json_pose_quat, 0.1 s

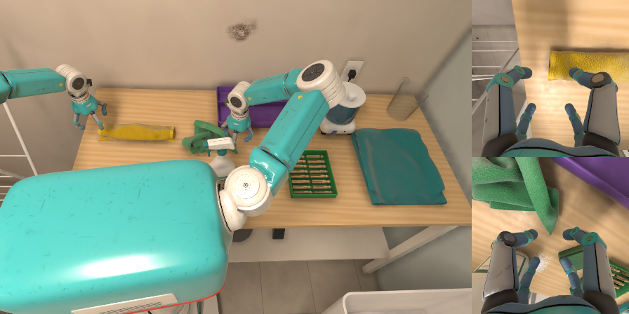R 423 -338 99, 0 0 -100, -42 -91 0, 56, tips 0 -35 123, 34 0 123, 0 35 123, -34 0 123. L 565 179 102, 7 -1 -100, 60 -80 5, 77, tips 0 45 123, 45 0 123, 0 -45 123, -45 0 123. Base. Camera -244 -152 992, 54 -15 -83, -18 -98 7
{"right": {"position": [0.423, -0.338, 0.099], "rotation": [0.001, -0.976, 0.217, 0.001], "gripper": 0.056, "thumb": [0.000, -0.035, 0.123], "index": [0.034, 0.000, 0.123], "middle": [0.000, 0.035, 0.123], "ring": [-0.034, 0.000, 0.123]}, "left": {"position": [0.565, 0.179, 0.102], "rotation": [0.015, 0.948, 0.317, 0.030], "gripper": 0.077, "thumb": [0.000, 0.045, 0.123], "index": [0.045, 0.000, 0.123], "middle": [0.000, -0.045, 0.123], "ring": [-0.045, 0.000, 0.123]}, "base": [0.000, 0.000, 0.000]}

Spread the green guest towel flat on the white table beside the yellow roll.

{"right": {"position": [0.423, -0.337, 0.096], "rotation": [0.001, -0.976, 0.218, 0.001], "thumb": [0.000, -0.035, 0.124], "index": [0.035, 0.000, 0.123], "ring": [-0.035, 0.000, 0.123]}, "left": {"position": [0.565, 0.179, 0.103], "thumb": [0.000, 0.046, 0.123]}}
